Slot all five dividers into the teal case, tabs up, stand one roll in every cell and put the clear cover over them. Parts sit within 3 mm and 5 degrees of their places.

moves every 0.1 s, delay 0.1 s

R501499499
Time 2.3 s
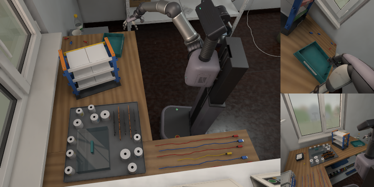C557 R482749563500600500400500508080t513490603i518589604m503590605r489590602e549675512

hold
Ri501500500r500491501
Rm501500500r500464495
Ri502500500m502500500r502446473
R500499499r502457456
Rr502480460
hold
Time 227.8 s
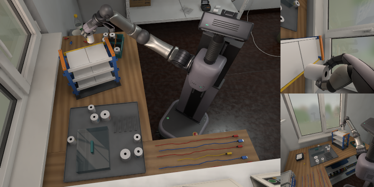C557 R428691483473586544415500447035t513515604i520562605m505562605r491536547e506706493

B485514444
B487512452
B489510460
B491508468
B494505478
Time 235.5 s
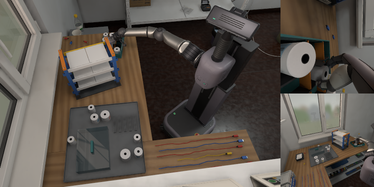C557 R438785559485587548405500469035t513515605i520562605m506562605r491536547e536732527

hold
R501501499
hold
hold
hold
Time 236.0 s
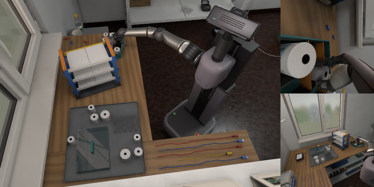C557 R438786558485587548405500469035t513515605i520562605m506562605r491536547e536732527

hold
Rt501509498i499496499m500496499
R502500499t501500500i500500501m500499500
Rt500498500i500501500m500501500
R502499500t500498500i500503500m500503500
Rt500497500i500504500m500504500
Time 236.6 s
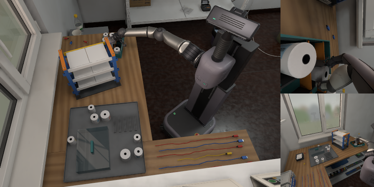C557 R438786558485587548405500469038t512512605i520563606m506563605r491536547e536732527

R501498499t500493500i500508500m500508500r500499502
Ri500508500m500508500r500499504
R501497498r500499504
R501488498m499503500r501499505
R501476498r501499504
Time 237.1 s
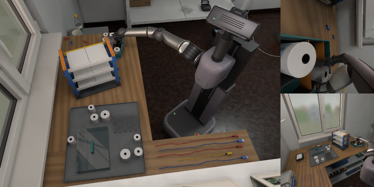C557 R438785559485587548405500469054t512506605i520573605m506573605r491535551e536732527

R502459499r500499504
R503444499499499500500r500500502
R503433497498497499500
R503427495498496499500
R504426490498495499500
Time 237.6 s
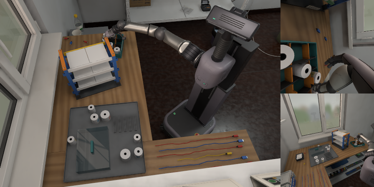C557 R438766558484588546406500467055t512505605i520573605m505573605r492534555e538732528

R505426486498495499500
R506428482497495499500
R507430478497495499500
R508432473497495499500
R509434468497495499500
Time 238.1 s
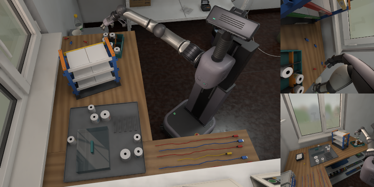C557 R440736551482590541408500460055t512505605i520573605m505573605r492534555e534723526

R510437463498495498500
R511440459497495498500
R513443455497495498500
R514446452497495498500
R515449449497495499500
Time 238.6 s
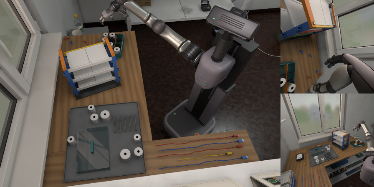C557 R444710535481592536412500453055t512505605i520573605m505573605r492534555e532711521

R515453446497495499500
R516457442497495498500
R516461440498495498500
R517465438498495498500
R518468436497495498500
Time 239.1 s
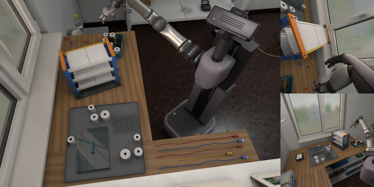C557 R450692512481593531415500447055t512505605i520573605m505573605r492534555e531701515

R518472435497495498500
R518475434497495498500
R518479432497495498500
R519482431497495498500
R519485431497495498500e495488477
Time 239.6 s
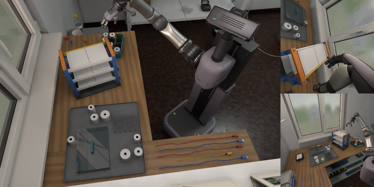C557 R457681485482595526419500441055t512505605i520573605m505573605r492534555e530693508

R519488431497495498500
R519492430497495498500
R519494430497495498500
R519496429498494498500
R520498430498494498500
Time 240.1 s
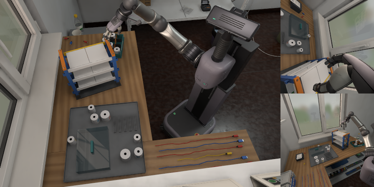C557 R465677455483596521424500436055t512505605i520573605m505573605r492534555e529687497

R519501430497495498500e497492468
R519502430497495498500e497493466
R519505430497495498500e497494464
R519507430497495498500e499495463
R520510430497495498500e500497462
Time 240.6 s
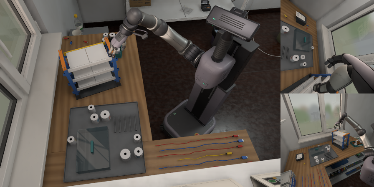C557 R472678426484597517429500430055t512505605i520573605m505573605r492534555e528683483

R520513431498495498500e501498461
R519517432498495498500e501500461
R518520433498495498500e502503461
R518523434497495498500e502506461
R518526435497494498500
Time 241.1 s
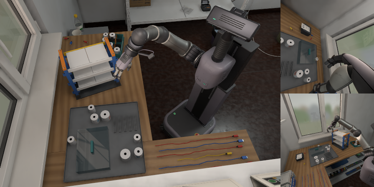C557 R480685397486598513434501425055t512505605i520573605m505573605r492534555e528682467

R518530437497494498500
R518533438498495497500
R517538441498495497500
R516541443498495498500
R515545446498495498500
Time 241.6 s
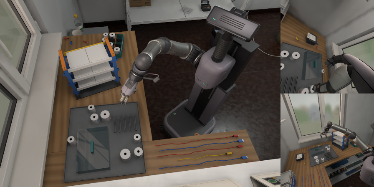C557 R487699371490599509440501420055t512505605i520573605m505573605r492534555e530686450

R515548449498495498500e503525467
R514552452498495497500
R513555456497495497500
R511558460497495497500
R510560465498495498500
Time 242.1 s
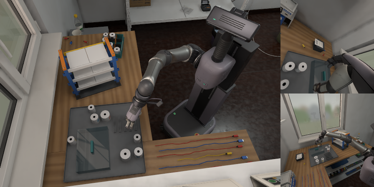C557 R492720350493600505446501416055t512505605i520573605m505573605r492534555e532696436

R509563469498495498500
R508565473498495498500
R507567478498495497500e498538488
R506569483498494497500
R504570488498495497500
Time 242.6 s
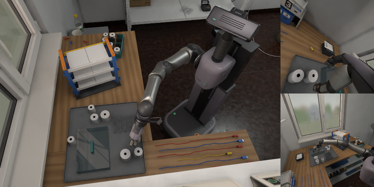C557 R496748338497600502452500412055t512505605i520573605m505573605r492534555e533709428

R503568492498495498500
R502560496499496498500
R502549498499497499500
R501535500
R501523500
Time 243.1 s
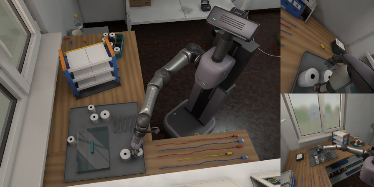C557 R496773335500600500458500409055t512505605i520573605m505573605r492534555e532724426

R501511501
hold
R501500500500500500500
hold
hold
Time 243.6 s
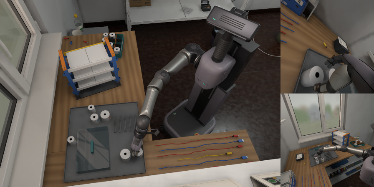C557 R496778335500600500458500409055t512505605i520573605m505573605r492534555e532727426

hold
R501504501t500497500i500503500m500503500
R502509501
R502515500t500498500
R502518500
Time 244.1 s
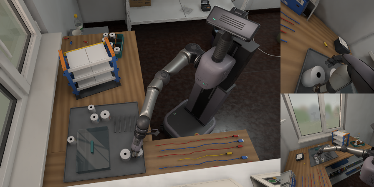C557 R497780335500600500458500409060t512503605i520576605m505576605r492534555e532727426

R502515499
R502510500
hold
hold
R501500500
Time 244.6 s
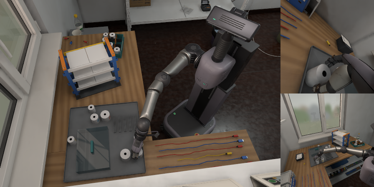C557 R497785335500600500458500409060t512503605i520576605m505576605r492534555e533730425

hold
hold
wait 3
R501499501
R501499502
hold
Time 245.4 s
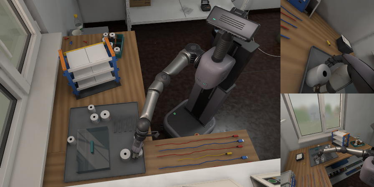C557 R497785335500600500458500409060t512503605i520576605m505576605r492534555e533730425

hold
hold
Rt500504500i500496500m500496500
R501500500t500505500i500495500m500495500
Rm500495500
R501500500t500504500i500495500m500495500
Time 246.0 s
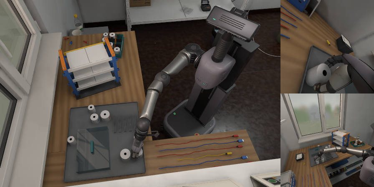C557 R497785335500600500458500409053t512506605i520572605m505572605r492534555e533730425

Rt500504500i500495500m500495500
Rt500504500i500495500m500495500
Rt500499500i500495500m500495500
Rt500504500i500499500m500499500
Rt501511499i500497499m500497499r500500498
Rt501519498i499494499m500494498
Ri499492499m500493498r500500498
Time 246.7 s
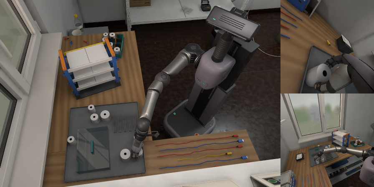C557 R497785335500600500458500409046t512509605i520567605m505567605r492534555e533730425

R501497500t501518497i499490499m500490498r500500498
R501488500r500500498
R501476501r500500498
R501459501r500500498e494482504
R501447503500501500500e493477507
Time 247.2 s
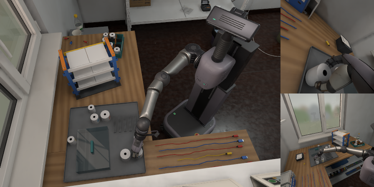C557 R497783335500600500458500409043t513510604i520567605m505567605r492534551e532729426

R502448516500506500500m500491498r500500498e482468524
R504458531500511500500e473464540
R505473548500517500500r500501498e468465554
R506485560500521499500
R507493566500524499500
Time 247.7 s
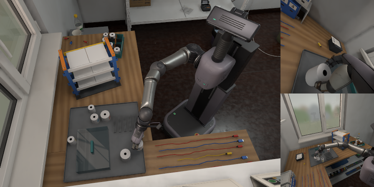C557 R497765343500600500449500414043t513510604i520567605m505567605r492534549e524716437

R507497569500525500500
R506499571500525500500r500501499
R504500572500525500500e491487556
R503500572501525499500e494492554
R502500572501525499500e496498554
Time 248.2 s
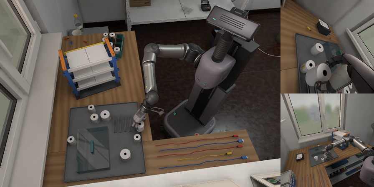C557 R499763372500600499422499437043t513510604i520567605m505567605r492536547e517706462

R501499572501524500500
R500499572501524500500
R499499572501524500500
R498500572501524500500
R496500572501523500500
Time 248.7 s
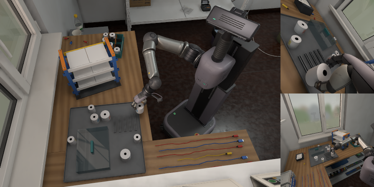C557 R499763402500600499405500468043t513510604i520567605m505567605r492536547e516705485

R495500572501523499500
R494499572501523499500
R493499571501523500500
R492500571501522500500
R491500571501522500500
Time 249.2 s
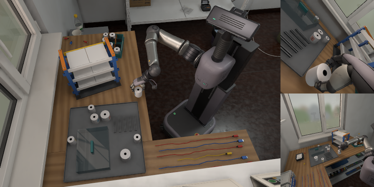C557 R496763432500600499400500501043t513510604i520567605m505567605r492536547e523712508

R490500572501521499500
R489500572501521499500
R488501572501521499500
R487500571502521500500e536538527
R486500571502520500500e537532524
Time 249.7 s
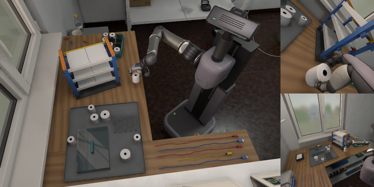C557 R492763462500600498405500531043t513510604i520567605m505567605r492536547e536730527

R484500572502520499500
R483500572501519499500
R482500571501519500500
R482500570501518500500
R481500569501518500500
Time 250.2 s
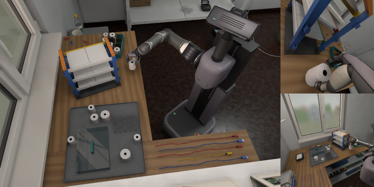C557 R485763492500600499417501556043t513510604i520567605m505567605r492536547e550741535

R480499568501518500500
R478499568501518500500
R477499568501517500500
R477499567501516500500
R476499567501516500500e492496497
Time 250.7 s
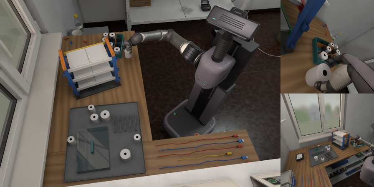C557 R476763521500600500435501576043t513510604i520567605m505567605r492536547e555743537

R475499566501516501500
R473499565501515501500
R472499565501515501500
R471500564501514500500
R471502563500514500500
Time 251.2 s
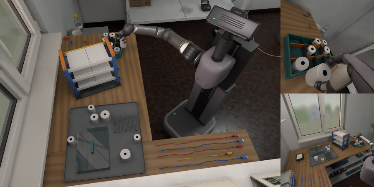C557 R465763549500600499453501588043t513510604i520567605m505567605r492536547e549739535

R474507555501512500500
R479512543501509501500
R486513529502506502500
R492511516
R497507507
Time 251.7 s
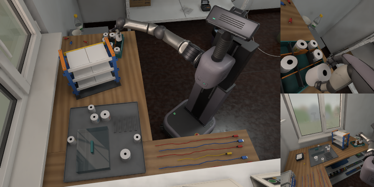C557 R455768570501600499468501595043t513510604i520567605m505567605r492536547e536728527

hold
hold
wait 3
R501499498
R501499497
hold
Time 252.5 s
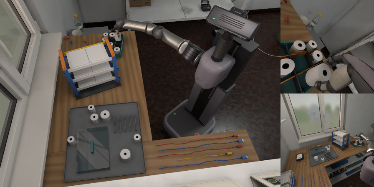C557 R454770573500600500469500595043t513510604i520567605m505567605r492536547e534727525

hold
R501498498
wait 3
R503499499
R504500500
R504501500
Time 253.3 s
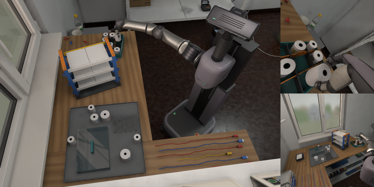C557 R454770572500600500469500595043t513510604i520567605m505567605r492536547e534727525

R502502499
R502503499
R501505499
R501506499
R501506499
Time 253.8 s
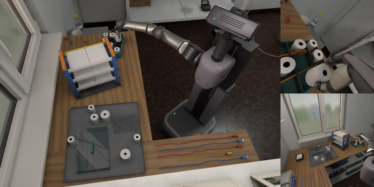C557 R454772572500600500469500595043t513510604i520567605m505567605r492536547e535728526

R501505499t500518497
R500505499
R500505499
R501506498
R501506498
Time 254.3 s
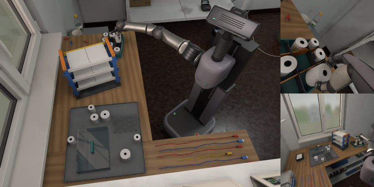C557 R454775572500600500469500595043t512510604i520567605m505567605r492536547e534727525

R502506498
R501506499
R501506499
R501506499
R502506499
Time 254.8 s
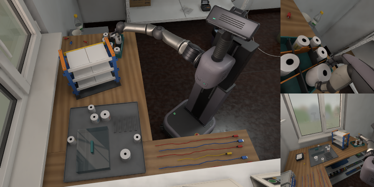C557 R454778572500600500469500595043t512510604i520567605m505567605r492536547e534728525

R502506499
R501505498
R501505498
R502505499
R502506499
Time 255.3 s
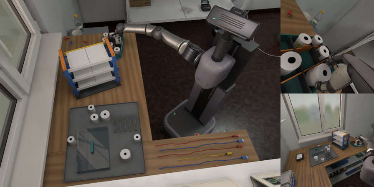C557 R454781572500600500469500595043t512510604i520567605m505567605r492536547e533728524

R501506499
R501506498
R501505498
R502504499
hold
